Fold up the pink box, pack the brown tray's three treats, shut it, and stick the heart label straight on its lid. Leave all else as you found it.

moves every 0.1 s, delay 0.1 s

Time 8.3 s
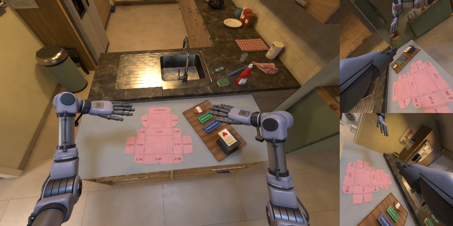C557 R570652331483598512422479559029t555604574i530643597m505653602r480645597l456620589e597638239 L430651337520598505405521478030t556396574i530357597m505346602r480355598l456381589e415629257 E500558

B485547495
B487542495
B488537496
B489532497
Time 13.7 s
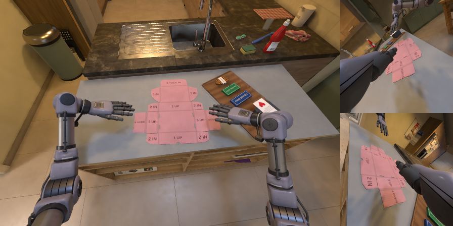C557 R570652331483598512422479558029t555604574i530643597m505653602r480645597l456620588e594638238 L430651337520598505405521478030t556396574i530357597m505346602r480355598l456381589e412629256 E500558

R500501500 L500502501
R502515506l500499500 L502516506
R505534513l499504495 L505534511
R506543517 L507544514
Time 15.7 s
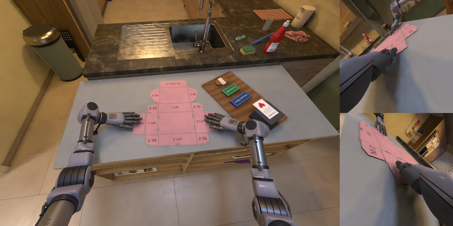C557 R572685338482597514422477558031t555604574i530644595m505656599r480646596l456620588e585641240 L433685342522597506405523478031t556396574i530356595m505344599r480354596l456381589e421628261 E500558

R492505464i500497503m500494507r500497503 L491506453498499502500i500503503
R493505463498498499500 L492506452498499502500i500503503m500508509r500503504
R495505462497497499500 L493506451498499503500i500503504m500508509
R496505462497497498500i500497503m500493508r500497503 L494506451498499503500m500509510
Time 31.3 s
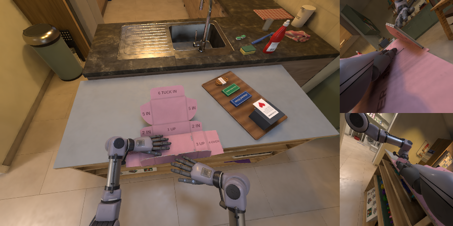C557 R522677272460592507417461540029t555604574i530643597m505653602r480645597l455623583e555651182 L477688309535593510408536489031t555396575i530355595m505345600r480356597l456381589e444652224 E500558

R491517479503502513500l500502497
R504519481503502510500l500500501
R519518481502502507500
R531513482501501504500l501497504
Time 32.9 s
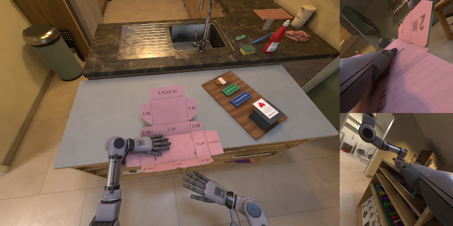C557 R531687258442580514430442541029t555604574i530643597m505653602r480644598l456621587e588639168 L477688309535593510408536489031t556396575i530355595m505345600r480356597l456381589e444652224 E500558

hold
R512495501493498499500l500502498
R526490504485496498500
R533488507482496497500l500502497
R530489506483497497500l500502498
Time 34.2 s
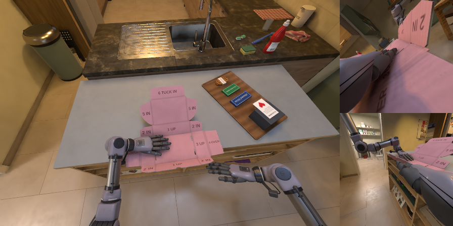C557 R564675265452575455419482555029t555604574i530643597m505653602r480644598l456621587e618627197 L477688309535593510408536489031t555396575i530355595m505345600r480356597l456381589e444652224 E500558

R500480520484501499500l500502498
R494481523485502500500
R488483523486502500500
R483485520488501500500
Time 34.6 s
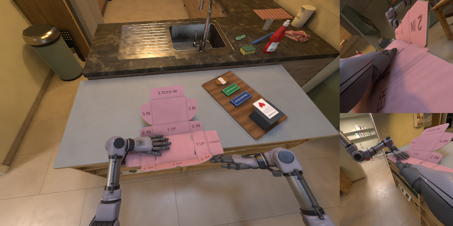C557 R566666274452563439420496559029t555604574i530643597m505652604r480644598l456623585e614632209 L477688309535593510408536489031t555396575i530355595m505345600r480356597l456381589e444652224 E500558

R477488516490500501500m500502497
R472491510492501501500
R470496500498500500500m500503497
R470501491504498499500m500502498
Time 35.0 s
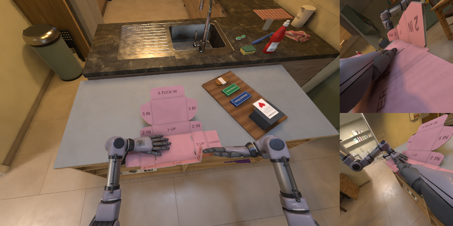C557 R557660281451553431420505560029t555604574i530643597m505652603r480644598l456623585e602639219 L477688309535593510408536489031t555396575i530355595m505345600r480356597l456381589e444652224 E500558

R475506485510495499500m500501499
R482510483514492498500
R489513483514490497500
R493514485514490496500
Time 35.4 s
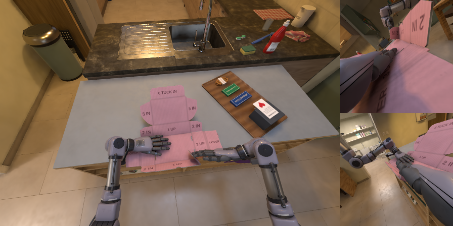C557 R547662278456561434417501556030t555604574i530643597m505654601r480644598l456623585e594645216 L477688309535593510408536489031t555396575i530355595m505345600r480356597l456381589e444652224 E500558

R496516487514490496500
R498515488513490496500m500499501
R499510492508494497500
R500503496502498499500
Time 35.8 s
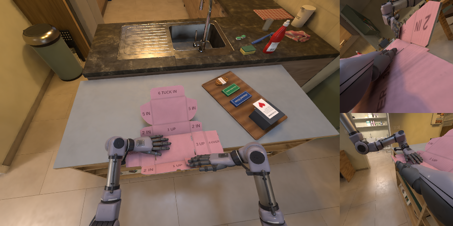C557 R545668273468576443410495543030t555604574i530643597m505655600r480644598l456623585e587648211 L477688309535593510408536489031t555396575i530355595m505345600r480356597l456381589e444652224 E500558

R502494501494504502500m500499502
R505488504488508503500
R507485505485509504500m500498502
R506485505485510504500m500499501
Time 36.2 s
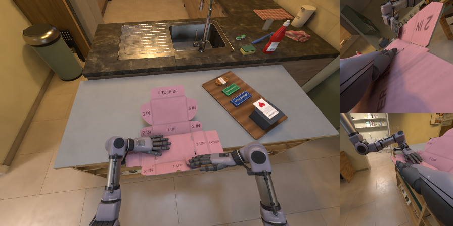C557 R546667273466574441411496546030t555604574i530643597m505655601r480645597l456623585e590647212 L477688309535593510408536489031t555396575i530355595m505345600r480356597l456381589e444652224 E500558

R509486505485510504500
R513487504486509503500
R518491503489506502500
R523496501493503501500
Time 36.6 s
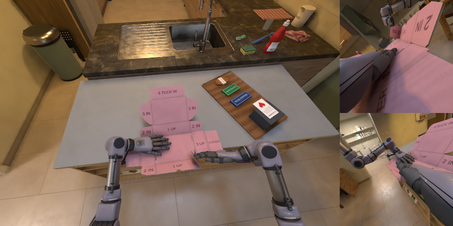C557 R550660276454558433419503558030t555604574i530643597m505654602r480645597l456623585e600642215 L477688309535593510408536489031t555396575i530355595m505345600r480356597l456381589e444652224 E500558

R530503502500501500500
R535508505506499499500
R526510514512497499500
R512511522516496498500
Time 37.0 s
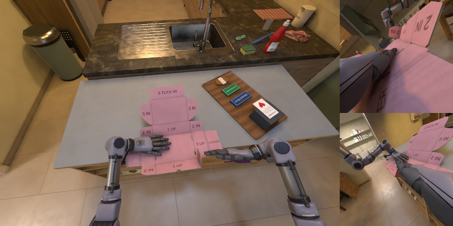C557 R560659278452555432420504560030t555604574i530643597m505654602r480645597l456623585e609635216 L477688309535593510408536489031t555396575i530355595m505345600r480356597l456381589e444652224 E500558

R504511527518496497500
R503511527518497497500
R504511526517497497500
R504511526518497497500
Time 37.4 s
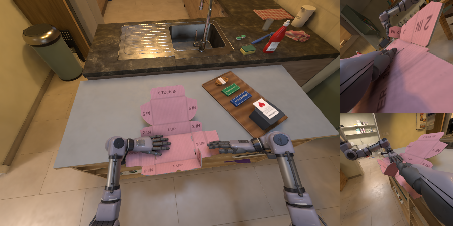C557 R567665290457573447417491555030t555604574i530643597m505654602r480645597l456623585e605636223 L477688309535593510408536489031t555396575i530355595m505345600r480356597l456381589e444652224 E500558

R504511527518496498500
R504512526517496498500
R504512526517497497500
R504512526518497497500
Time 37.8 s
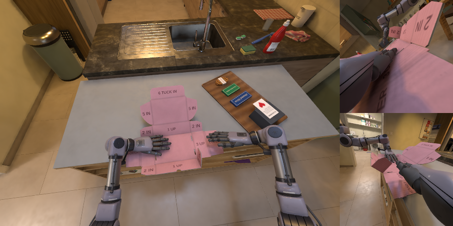C557 R569670304462586466414480546030t555604574i530643597m505654602r480645597l456623585e599638231 L477688309535593510408536489031t555396575i530355595m505345600r480356597l456381589e444652224 E500558

R504511526518497497500
R504512526518497497500
R505512526518497497500
R505513527518497497500
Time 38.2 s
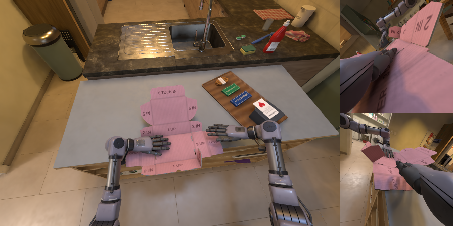C557 R571675317467594489411473536030t555604574i530643597m505654602r480645597l456623585e595638237 L477688309535593510408536489031t555396575i530355595m505345600r480356597l456381589e444652224 E500558

R504513526518497497500
R504512523517497498500
R502507514510498499500
R500503503503499499500
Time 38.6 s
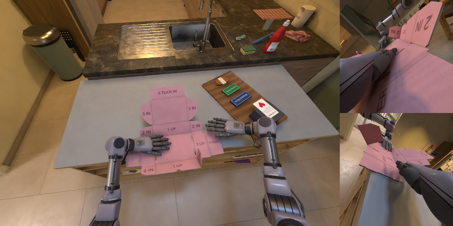C557 R573680331470594513408468523030t555604574i530643597m505654602r480645597l456623585e592636244 L477688309535593510408536489031t555396575i530355595m505345600r480356597l456381589e444652224 E500558

R500501498
hold
hold
hold
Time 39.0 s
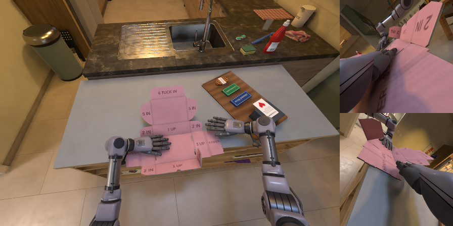C557 R573681332471594515408468521030t555604574i530643597m505654602r480645597l456623585e591636245 L477688309535593510408536489031t555396575i530355595m505345600r480356597l456381589e444652224 E500558

hold
R500501498
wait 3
R495507519
R489511537500501500500
R477509536
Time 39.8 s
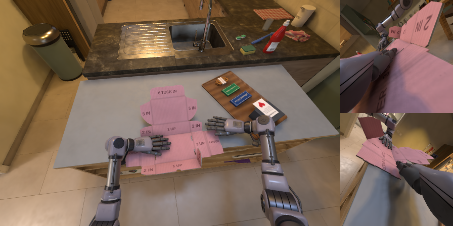C557 R573682335471594515408468521030t555604574i530643597m505654602r480644597l456623585e589634249 L477688309535593510408537488031t555396575i530355595m505345600r480355597l456381589e444652225 E500558

R471508520499500500500
R474504501495500501500
R483499488490501502500
R493497481486502503500
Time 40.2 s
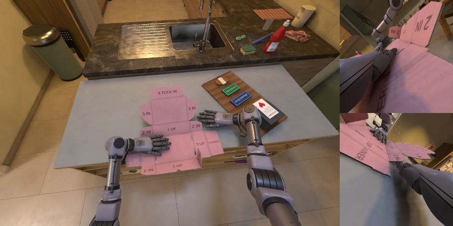C557 R563685346469594513408467523030t555604574i530643597m505654602r480645597l456623585e579628262 L477688309535593510408536489031t555396575i530355595m505345600r480356597l456381589e444652224 E500558

R499495480483502503500
R501492480483502503500
R499491479483503503500
R498491479483504503500
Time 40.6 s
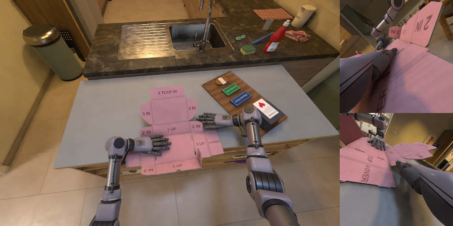C557 R561682337466594492410470533029t555604574i530643597m505654602r480645597l456623585e580630260 L477688309535593510408537489031t555396575i530355595m505345600r480356597l456381589e444652224 E500558

R498490479482505503500
R498489480482505503500
R496490480483505502500
R495489482483505502500
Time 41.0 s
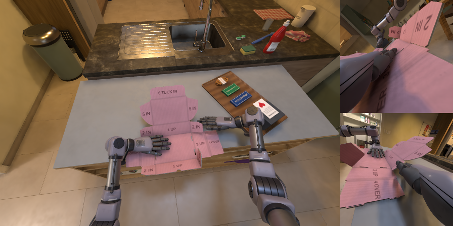C557 R560678329462588473414476545029t555604574i530643597m505654602r480645597l456623585e582632256 L477688309535593510408536489031t555396575i530355595m505345600r480356597l456381589e444652224 E500558

R493489483483505502500
R492488484484505502500i500501499
R491488484483505502500
R491487483483505502500
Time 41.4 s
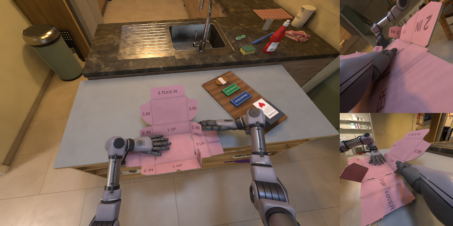C557 R558671321456577453419489558029t555604574i530643598m505654602r480645597l456623585e583635252 L477688309535593510408537489031t555396575i530355595m505345600r480356597l456381589e444652224 E500558

R489485483483505502500
R487484482485505502500
R485481482486505502500
R484481482487505502500
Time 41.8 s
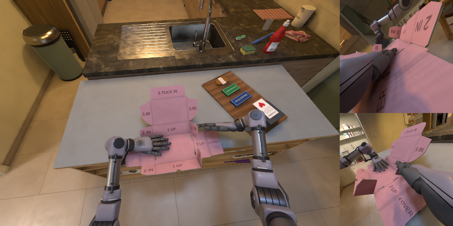C557 R553664314450562440424502565030t555604574i530644596m505654602r480645597l456623585e584637248 L477688309536593510408537489031t555396575i530355595m505345600r480356597l456381589e444652224 E500558

R482482484487504502500
R476487490488504502500
R470493496490505502500i500499500m500501499
R469497502491506499500i500499501
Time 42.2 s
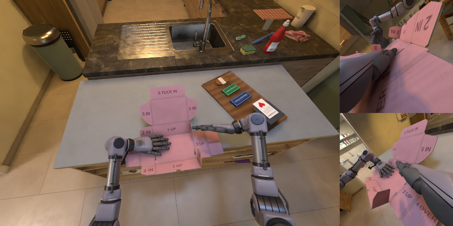C557 R544656308444549433429514569030t555604574i530644596m505654602r480645597l456623585e582640244 L477688309536593510408537489031t555396575i530355595m505345600r480356597l456381589e443652224 E500558

R469499506490508497500m500501498
R470501509491509496500m500500499
R473504509492509495500
R484504505495506496500m500499501
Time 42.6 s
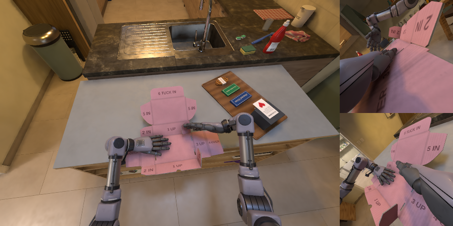C557 R531654311438542434438526574030t555604574i530643597m505654601r480644597l456623585e571643244 L477688309536593510408537489031t555396575i530355595m505345600r480356597l456381589e444652224 E500558

R495502500499501499500
R511501494504496502500
R523500491507492505500
R528500490508491505500r500501499
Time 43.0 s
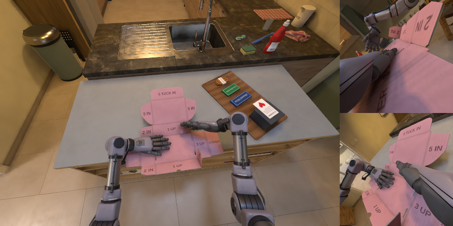C557 R529655312437542435441529575029t555604574i530643597m505654601r480644598l456623585e569643245 L477688309535593510408536489031t555396575i530355595m505345600r480355597l456381589e444652224 E500558

R527500491508491504500
R524503495508493503500
R522506499507496501500
R521508501506497500500
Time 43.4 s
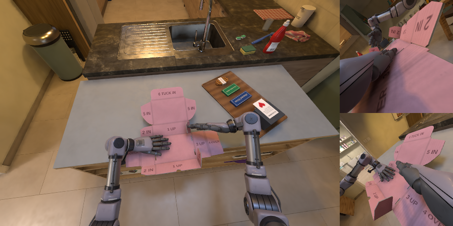C557 R539655310442546432431517570029t555604574i530643597m505653601r480645597l456623585e579641245 L477688309536593510408537489031t555396575i530355595m505345600r480355597l456381589e444652224 E500558

R521510503507497499500
R522515509511495498500
R521519513515494498500
R520521510516495498500
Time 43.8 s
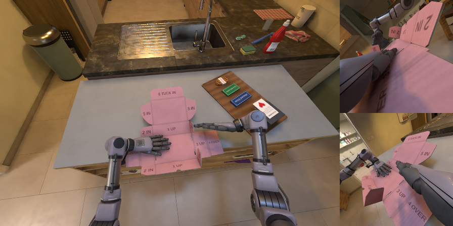C557 R549659312446554435427509568029t555604574i530643597m505653602r480645597l456623585e584637248 L477688309536593510408537489031t555396575i530355595m505345600r480355597l456381589e444652224 E500558

R519521501517496498500
R517519483517499499500
R514516465517502500500
R512514454517503501500r500500501
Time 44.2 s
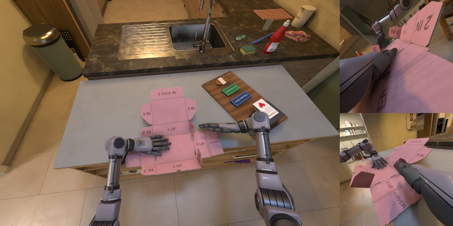C557 R559669314451572450423492563029t555604574i530643597m505653602r480645597l456623585e588637244 L477688309536593510408536489031t556396575i530355595m505345600r480355597l456381589e444652224 E500558

R511513452517503502500
R511513453517503502500
R511514451517503502500
R511514452516504502500
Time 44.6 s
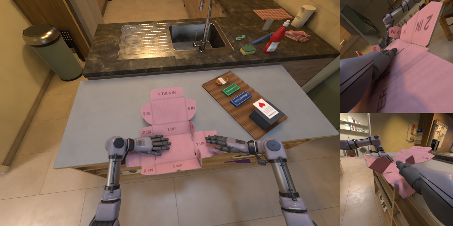C557 R565675296449582473426474562029t555604574i530643597m505653602r480645598l456623585e605638215 L477688309536593510408537489031t555396575i530355595m505345600r480355597l456381589e444652224 E500558

R512514453517504502500
R512514452517503502500
R511514456516503502500
R507509472510502501500
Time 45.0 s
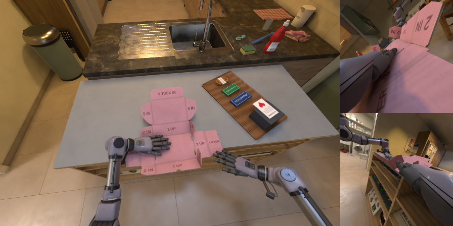C557 R570681277446584497430456556029t555604574i530643597m505653602r480645598l456623585e623621192 L477688309536593510408537489031t555396575i530355595m505345600r480355597l456381589e444652224 E500558

R502503490
R499501498500500501500
R499501498
hold
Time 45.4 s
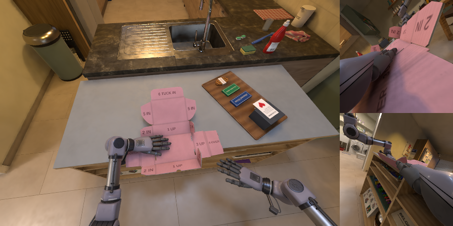C557 R572683271445583506431451554029t555604574i530643597m505653602r480645598l456623585e627614189 L477688309536593510408537489031t555396575i530355595m505345600r480355597l456381589e444652224 E500558

hold
hold
R494512501506504500500
R489524504512507500500
R487529504513509501500
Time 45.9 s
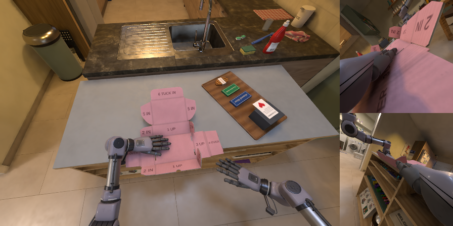C557 R571685272445583511433448553029t555604574i530643597m505653602r480645598l456623585e625617187 L477688309536593510408537489031t556396575i530355595m505345600r480356597l456381589e443652224 E500558

R488528506513509501500
R487527509513509500500
R485526512513509500500
R484518517509506500500
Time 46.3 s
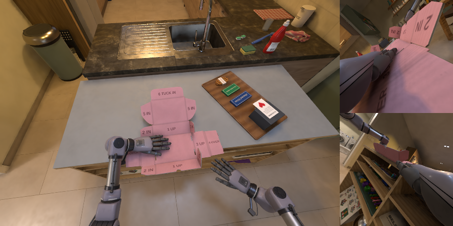C557 R565698277448577537441436550029t555604574i530643597m505653602r480645598l456623585e611630183 L477688309536593510408537489031t555396575i530355595m505345600r480355597l456381589e444652224 E500558

R486507521
R490494520501499500500
R494484514500497500500
R500477508497494498500
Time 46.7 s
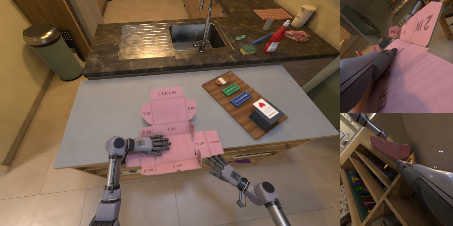C557 R559699287448574543443433547029t555604574i530643597m505653602r480645598l456623585e601639187 L477688309535593510408536489031t555396575i530355595m505345600r480355597l456381589e444652224 E500558

R503472504494491495500
R502471502492489494500m500501499
R498472500490489494500m500504496
R495476500489490494500m500505495
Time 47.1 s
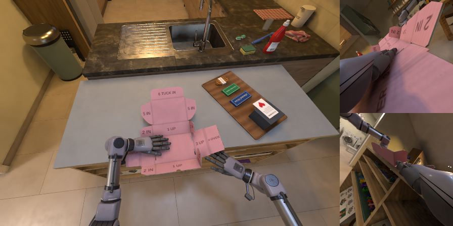C557 R560688289449581528432442544027t555604574i530643597m505649606r480645598l456623585e607636190 L477688309536593510408537489031t555396575i530355595m505345600r480355597l456381589e444652224 E500558

R494479499488490494500
R492480500489489495500
R491483500490489496500i500501499
R492489500494493498500m500508490
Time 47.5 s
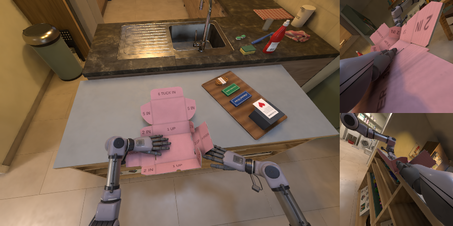C557 R558679288455589506420456541026t555604574i530643598m505648608r480645598l456623585e608636197 L477688309536593510408537489031t555396575i530355595m505345600r480355597l456381589e443652224 E500558

R498496497498497500500m500509489
R515498484
R531497471m500504495
R539489467499499499500m500503496
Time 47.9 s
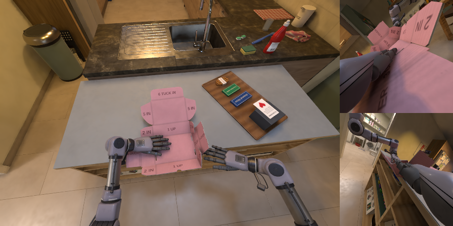C557 R562676284456590501418459539031t555604574i530644597m505656598r480645598l456623585e612634199 L477688309535593510407536489031t555396575i530355595m505345600r480355597l456381589e444652224 E500558

R535482473499498499500m500499501
R521487485m500496505
Rm500496506
R499501497
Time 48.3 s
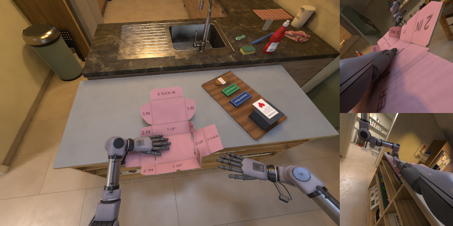C557 R574671276457590500416460537031t555604574i530644597m505656598r480645598l456623585e632607197 L477688309536593510408537489031t555396575i530355595m505345600r480356597l456381589e443652224 E500558

hold
hold
Rt501500500i500499500r500502498
Rt511492505i499495506m500497503r500501498
Rt523467521i498484516m500490509r500496504l500499501
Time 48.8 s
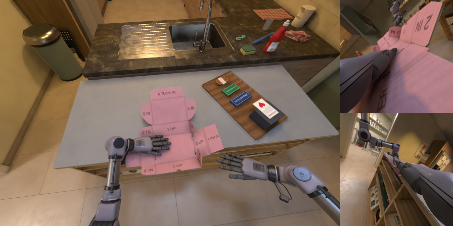C557 R574671276456590500416460537030t556603574i530643597m505654602r480645597l456623585e633606197 L477688309536593510408537489031t555396575i530355595m505345600r480356597l456381589e444652224 E500558

Rt513438538i497475521m500475518r501487512l501494507
Rt478416544i496469520m500462518r503473518l503489512
Rt441417528m500466512r503471515l503488511
Rt451447510i499488505r502479508l503487510
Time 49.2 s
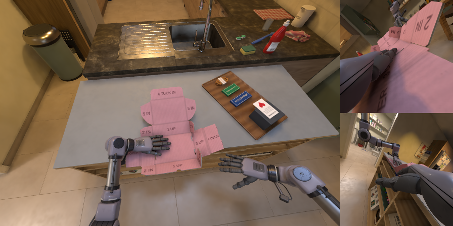C557 R574671276456590500416460537073t560528621i527612622m505619623r482622617l458614595e633606197 L477688309536593510408537489031t555396575i530355595m505345600r480356597l456381589e444652224 E500558

Rt469473498m500493501r501491503
Rt488490497r500496501
Rl501498502
Rr500499500
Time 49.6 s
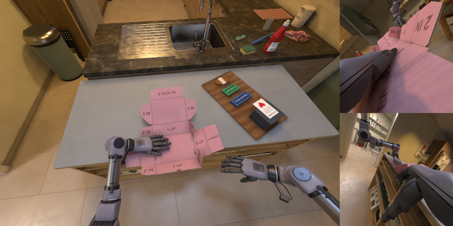C557 R574671276456590500416460537096t516488623i526605624m505607625r484607622l460603602e633606197 L477688309536593510408537489031t555396575i530355595m505345600r480356597l456381589e444652224 E500558

Lt500500499i500502502m500501502r500500501l500501501
Lm500501500l499496495
Lt500500499m500501501r500501501l499496495
Lt499500500m500503503
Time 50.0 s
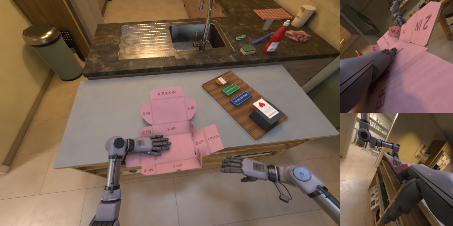C557 R574671276456590500416460537096t515487623i526605624m505607625r484606622l461601604e633606197 L477689309535593509407536488032t555396574i531354593m505343598r480353595l456379586e444652224 E500558

Lt502501500m500504505l500499498
Lt503501501m500505506l500501500
Li499505506r501504505
Lt501501501i499505507r501505505
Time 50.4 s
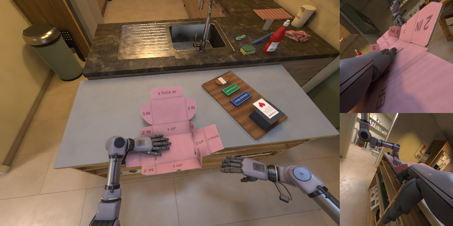C557 R574671276456590500416460537096t515487623i526605624m505607625r484606622l461601604e633606197 L477689308535594508407535488033t555396574i531353592m505342596r480352594l455377583e444652225 E500558

Li499507509m500506507r501505506l501502503
Li499507508m500507508
Lt501500501i499508509m500507508
Lt502501500i499509510m500507508r501505506l500501501
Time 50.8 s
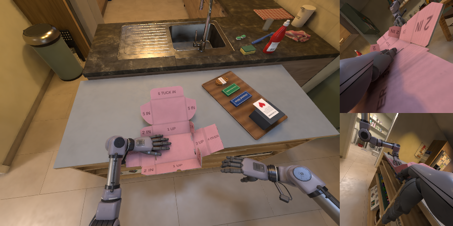C557 R574671276456590500416460537096t515487623i526605624m505607625r484606622l461601604e633606197 L477689308535593508407536488033t555396574i531354593m505343597r480353595l456378585e444652225 E500558

R500499498t500506501i500496501m500499500r500499500l500499501 Lt501501500m500507509r501506507
R502484505502497500500t500510501i499491501m500495500r500496500l501496502 Lt502501500i499509510m500508509
R504464515504493501500t500512501i499489501m500492500r501493500l501494503 Li499510511m500509511r501507507l500501501
R505453521505491501500t500511500i499489500m500490500r501491500l502493503 Lt501500500m500511512r501507508l500501502
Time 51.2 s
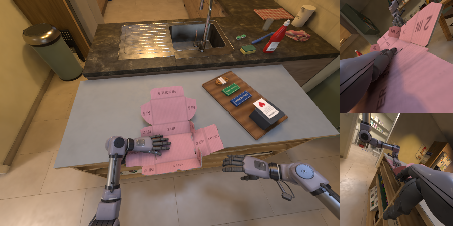C557 R574668277456590500416459535094t515493624i525600625m505605625r484604622l461599605e634604199 L477689309535593508407536488032t555396574i531354593m505344598r480354595l456378585e444652225 E500558

R503452521505491501500t500511500i499490500m500490500r501490500l502493503 Lt503501500i499511512m500512513r501507508
R492457522505491502500t500510500i499490500m500489500r501490500l502492502 Lt501501500i499512512l500500501
R478465523506490503500t500511500i499490500m500489500r501489500l502492502 Lt502501500
R463477522505491503500t500511500i499490500m500489500r501489500l502491501 Lt501500500i498512512r501507507l500501501
